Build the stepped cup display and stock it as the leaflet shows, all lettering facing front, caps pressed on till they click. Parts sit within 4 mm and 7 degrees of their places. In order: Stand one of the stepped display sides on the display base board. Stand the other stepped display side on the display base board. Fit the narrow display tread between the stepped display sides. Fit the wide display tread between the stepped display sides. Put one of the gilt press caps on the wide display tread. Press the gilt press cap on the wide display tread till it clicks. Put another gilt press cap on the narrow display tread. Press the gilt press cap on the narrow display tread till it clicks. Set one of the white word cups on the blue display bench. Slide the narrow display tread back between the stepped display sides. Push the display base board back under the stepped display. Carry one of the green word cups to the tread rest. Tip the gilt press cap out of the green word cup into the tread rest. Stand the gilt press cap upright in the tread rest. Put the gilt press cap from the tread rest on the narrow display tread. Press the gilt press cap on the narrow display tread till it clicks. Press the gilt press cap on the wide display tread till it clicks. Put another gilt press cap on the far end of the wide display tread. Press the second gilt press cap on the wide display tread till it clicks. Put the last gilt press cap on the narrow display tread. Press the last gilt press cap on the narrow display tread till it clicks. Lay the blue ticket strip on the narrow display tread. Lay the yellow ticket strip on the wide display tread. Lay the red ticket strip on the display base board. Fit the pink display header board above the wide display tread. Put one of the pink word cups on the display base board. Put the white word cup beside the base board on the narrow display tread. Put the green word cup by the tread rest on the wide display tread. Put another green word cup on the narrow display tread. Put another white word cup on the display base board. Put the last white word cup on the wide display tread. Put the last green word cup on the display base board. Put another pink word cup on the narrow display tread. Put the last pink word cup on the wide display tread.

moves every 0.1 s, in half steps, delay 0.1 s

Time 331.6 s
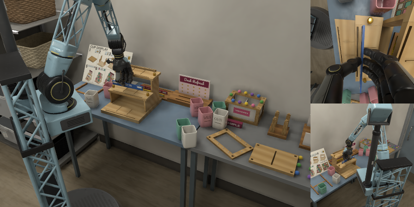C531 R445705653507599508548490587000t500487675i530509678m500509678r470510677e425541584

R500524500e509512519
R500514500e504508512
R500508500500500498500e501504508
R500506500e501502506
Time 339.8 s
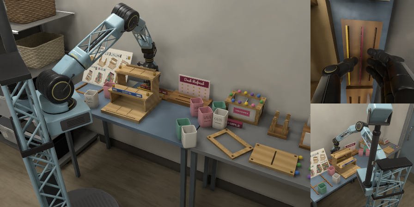C531 R485737710502600505552495585021t500477676i530521678m500522678r470521678e459594621

R500536500500500498500t500506500i500495500m500495500r500495500
R500524500t500506500i500495500m500495500r500495500
R500514500t500506500i500495500m500495500r500495500
Rt500506500i500495500m500495500r500495500
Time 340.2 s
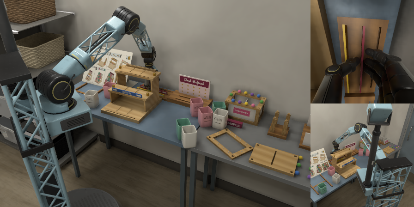C531 R485744710503600504552495585007t500485676i530515678m500515678r470515678e459599624

R502504498t500506500i500495500m500495500r500495500
Rt500503500i500495500m500495500r500495500
Rt500502499i500499499m500499499r500499499
Rt500511495i500495498m500495498r500495498
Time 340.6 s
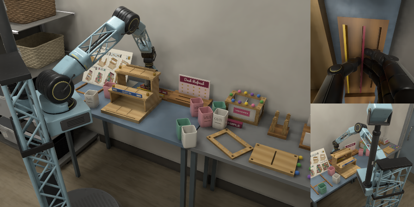C531 R485744710503600504552495585001t500487677i530512679m500512679r470512679e459599624

Rt500520490i500491496m500491496r500490496
R500502500t500526486i500487494m500487494r500486494
R500486500t500524487
R500464500t500524487i500487494
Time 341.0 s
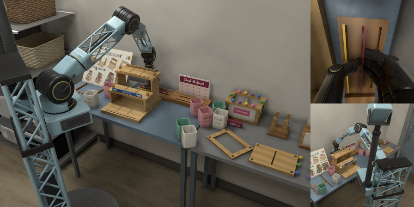C531 R485743710503600504552495585000t500489675i530511678m500511678r470511678e459598624

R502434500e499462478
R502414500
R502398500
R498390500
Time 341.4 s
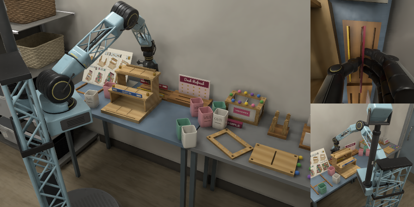C531 R485729710503600505552494585000t500489675i530511678m500511678r470511678e458591620

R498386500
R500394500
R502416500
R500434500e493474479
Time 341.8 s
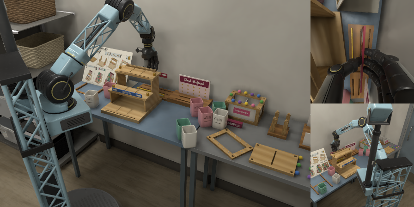C531 R485707710504600505552494585000t500489675i530511678m500511678r470511678e454579613

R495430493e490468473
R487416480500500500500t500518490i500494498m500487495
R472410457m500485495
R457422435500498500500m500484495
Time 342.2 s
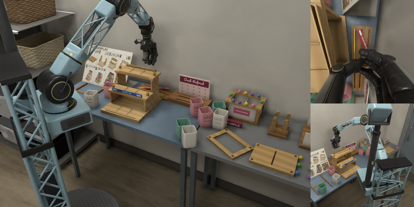C531 R482689705504600505552494585000t500497672i530498673m500513678r470498673e449566604

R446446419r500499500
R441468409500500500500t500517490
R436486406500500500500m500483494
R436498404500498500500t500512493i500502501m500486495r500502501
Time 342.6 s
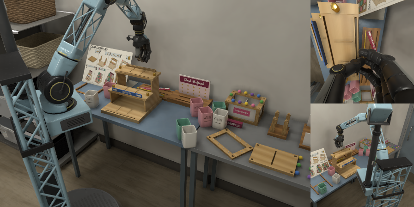C531 R470681687505600506551492586000t500497672i530498673m500514678r470497673e439550590

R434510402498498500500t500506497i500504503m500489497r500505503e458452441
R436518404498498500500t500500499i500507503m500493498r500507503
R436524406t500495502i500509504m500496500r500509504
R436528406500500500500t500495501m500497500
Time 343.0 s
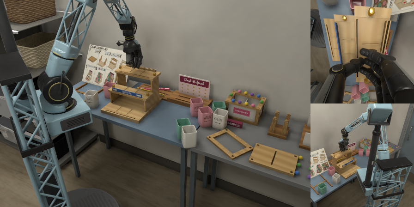C531 R459684669506600506550492586000t500494673i530503675m500513678r470503675e431543581

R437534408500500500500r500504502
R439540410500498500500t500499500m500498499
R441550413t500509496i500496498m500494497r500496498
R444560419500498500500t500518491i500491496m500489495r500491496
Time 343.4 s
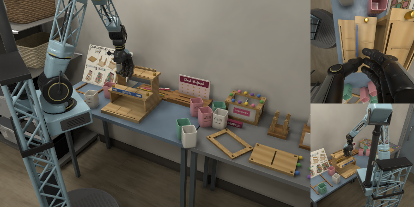C531 R446691650507600507549490587000t500490674i530508677m500511678r470508678e421536573

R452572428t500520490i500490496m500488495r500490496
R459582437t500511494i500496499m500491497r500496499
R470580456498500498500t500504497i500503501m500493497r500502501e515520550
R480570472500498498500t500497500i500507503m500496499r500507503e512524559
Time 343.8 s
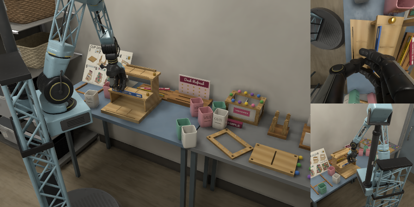C531 R436707635507600507549490587000t500496673i530500674m500513679r470499674e419536576

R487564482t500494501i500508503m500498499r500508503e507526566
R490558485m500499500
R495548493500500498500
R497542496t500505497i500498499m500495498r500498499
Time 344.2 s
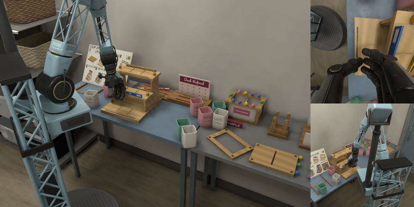C531 R434720632507599508548490587000t500490674i530508677m500512678r470507677e421542589

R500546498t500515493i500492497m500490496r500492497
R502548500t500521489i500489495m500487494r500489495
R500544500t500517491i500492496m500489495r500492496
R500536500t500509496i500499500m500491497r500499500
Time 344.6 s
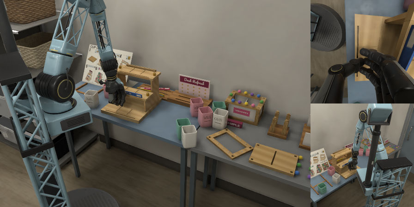C531 R433731632507599507548490587000t500497671i530499673m500513678r470498673e415549608

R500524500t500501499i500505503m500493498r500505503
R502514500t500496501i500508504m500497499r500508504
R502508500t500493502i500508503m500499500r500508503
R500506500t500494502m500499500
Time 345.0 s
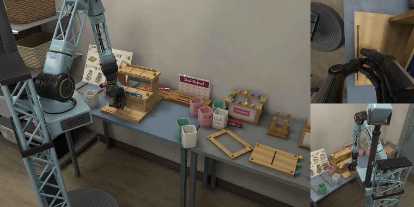C531 R434735632508599508548490587000t500493672i530505676m500513678r470504676e412553615

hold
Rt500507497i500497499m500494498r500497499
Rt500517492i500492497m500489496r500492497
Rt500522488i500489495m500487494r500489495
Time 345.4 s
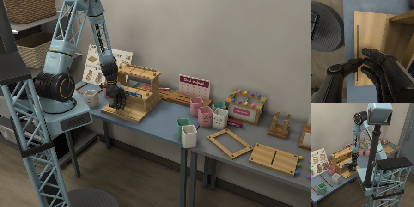C531 R434735632508599508548490587000t500493672i530505676m500512678r470504676e411553615

R500496500t500518490i500492496m500488495r500492496
R500482500t500506495i500503500m500494497r500503500
R500466500t500486502i500518504m500506500r500518504
R500452500t500475504i500520505m500514501r500524505
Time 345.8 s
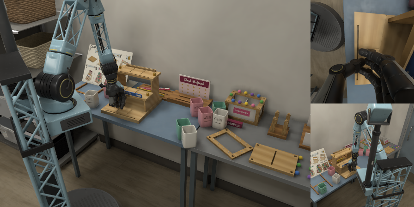C531 R433733632508599508548489587000t500497671i530500673m500514678r470499674e412552613

R500446500t500474504i500520503m500515501r500520503
R502446502i500514502m500510501r500514502e531464415
R505446503498500502500t500491502m500504500e523468422
R505442509t500497501m500500499e516470425
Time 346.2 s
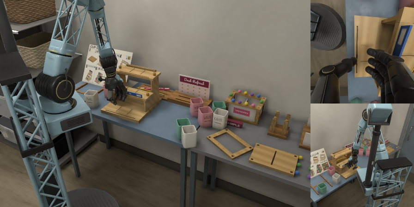C531 R434722632509599508548489587032t500472675i530523678m500528679r470523678e417544597

R513430520498500502500r500502500e504468425
R520420529497502505500t500501500e494470428
R530416544m500499500
R541418559497500505500
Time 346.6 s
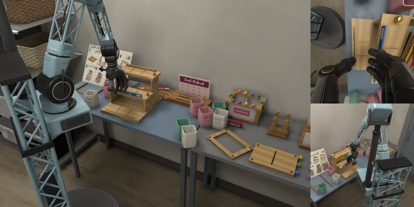C531 R438704638507600505549492587033t500471675i530525678m500527678r470525678e417536579

R550424572497500505500
R555432579497502505500t500501500
R558444585496502503500m500499500
R561452588496502503500
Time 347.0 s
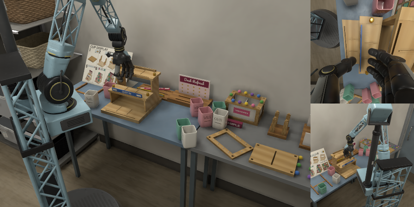C531 R447691652504600503549495587032t500471675i530525678m500526678r470526678e419536576

R561460592496502503500
R564466594
R566472594498500502500
R566478594498502502500
